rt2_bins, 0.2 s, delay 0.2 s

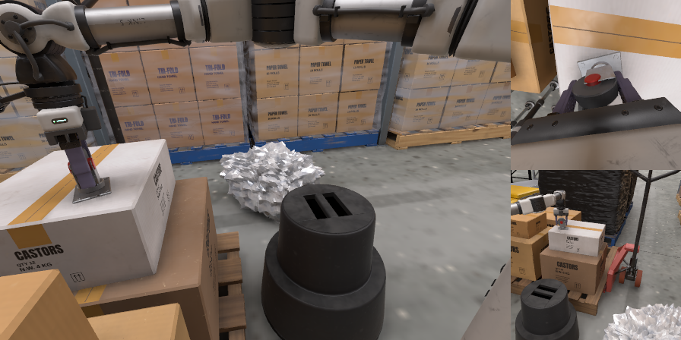R 454 623 629, 0 1 -100, 91 42 1, 63. Camera 35 356 798, 90 -9 -43, -12 -99 -6

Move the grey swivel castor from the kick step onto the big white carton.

0 127 128 128 128 128 128 66
